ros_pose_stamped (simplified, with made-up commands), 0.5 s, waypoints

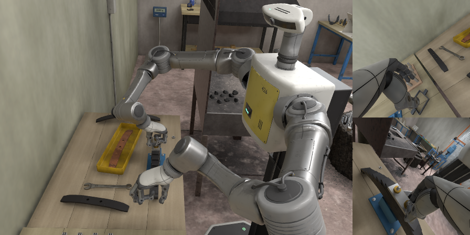R 469 -198 149, -1 1 -100, -98 -22 0, 4, tips 17 37 123, 18 67 124, 7 47 80, -11 43 71. L 542 196 233, 0 0 -100, -98 18 0, 50, tips 13 -17 134, 26 -84 135, 7 -84 135, -11 -44 72. Base. Camera 623 850 939, -19 -83 -52, -98 19 5
right_pose: {position: {x: 0.4694, y: -0.1978, z: 0.1490}, orientation: {x: -0.781, y: 0.624, z: 0.005, w: 0.001}}
right_gripper: {position: 0.0040}
right_thumb: {thumb_x: 0.0173, thumb_y: 0.0366, thumb_z: 0.1229}
right_index: {index_x: 0.0182, index_y: 0.0666, index_z: 0.1243}
right_middle: {middle_x: 0.0066, middle_y: 0.0470, middle_z: 0.0801}
right_ring: {ring_x: -0.0106, ring_y: 0.0433, ring_z: 0.0710}
left_pose: {position: {x: 0.5420, y: 0.1963, z: 0.2329}, orientation: {x: 0.641, y: -0.768, z: 0.000, w: 0.000}}
left_gripper: {position: 0.0505}
left_thumb: {thumb_x: 0.0131, thumb_y: -0.0173, thumb_z: 0.1337}
left_index: {index_x: 0.0260, index_y: -0.0838, index_z: 0.1354}
left_middle: {middle_x: 0.0074, middle_y: -0.0841, middle_z: 0.1354}
left_ring: {ring_x: -0.0108, ring_y: -0.0438, ring_z: 0.0716}
base: {forward: 0.0000, left: 0.0000, turn_left: 0.000}

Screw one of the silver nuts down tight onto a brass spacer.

right_pose: {position: {x: 0.4703, y: -0.1986, z: 0.1484}, orientation: {x: -0.601, y: 0.799, z: 0.000, w: 0.001}}
right_gripper: {position: 0.0000}
right_thumb: {thumb_x: 0.0184, thumb_y: 0.0503, thumb_z: 0.1177}
right_index: {index_x: 0.0203, index_y: 0.0538, index_z: 0.1180}
right_middle: {middle_x: 0.0066, middle_y: 0.0470, middle_z: 0.0760}
right_ring: {ring_x: -0.0106, ring_y: 0.0433, ring_z: 0.0680}
left_pose: {position: {x: 0.5418, y: 0.1956, z: 0.2331}, orientation: {x: 0.641, y: -0.768, z: 0.000, w: 0.000}}
left_thumb: {thumb_x: 0.0125, thumb_y: -0.0166, thumb_z: 0.1338}
left_index: {index_x: 0.0262, index_y: -0.0844, index_z: 0.1354}
left_middle: {middle_x: 0.0072, middle_y: -0.0848, middle_z: 0.1354}
left_ring: {ring_x: -0.0108, ring_y: -0.0438, ring_z: 0.0715}
base: {forward: 0.0000, left: 0.0001, turn_left: 0.001}
